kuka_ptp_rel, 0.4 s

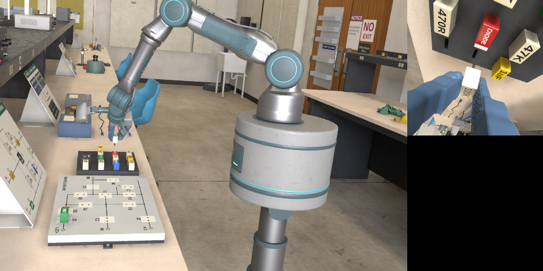R joints 21 63 92 91 -33 -40, 602 -363 103, 12 -63 -76, 98 19 0, 19. Torso joints 422. Base. Camera 498 1468 597, -14 -96 -24, -99 12 9

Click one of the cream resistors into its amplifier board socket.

PTP_REL {A1 -3.78, A2 -6.73, A3 16.72, A4 -35.97, A5 2.71, A6 21.67}
GRIP(0.0)
